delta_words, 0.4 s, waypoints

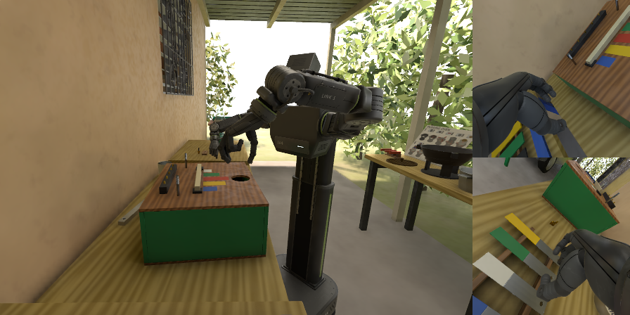R -122 382 1443, 0 100 -1, 8 -1 -100, 24, tips 13 14 91, 13 65 92, 5 37 62, -8 34 56, -18 33 50. L 10 144 544, 0 100 0, 99 0 -15, 41, tips 13 -12 104, 20 -66 105, 6 -65 105, -8 -34 55, -18 -32 50. Base. Camera 1318, 0 25 97, 100 -2 0

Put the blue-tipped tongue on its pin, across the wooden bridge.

R right 14 down 55 away 82 tipaway 1 cw 2 open 1t500500500i500500500m500500500r500500500l501500500 L right 0 open 1t500500500i500500500m499500501l500500500 B500500500
